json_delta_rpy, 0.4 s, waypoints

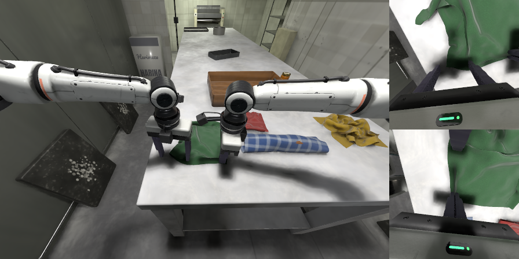R 415 -103 13, 0 0 -100, 99 -14 0, 2. L 430 75 17, 1 0 -100, -16 -99 0, 90. Base. Head 0 45. Camera 151 0 430, 71 0 -71, 0 -100 0

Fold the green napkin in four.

{"right": {"position": {"x": 0.1, "y": -0.9, "z": -4.0}, "rotation": {"roll": -0.1, "pitch": 0.2, "yaw": 0.0}, "grip": 0.00}, "left": {"position": {"x": 6.1, "y": 0.5, "z": -2.6}, "rotation": {"roll": 0.0, "pitch": 0.5, "yaw": -0.5}}, "head": {"pan": -0.1, "tilt": 0.0}}
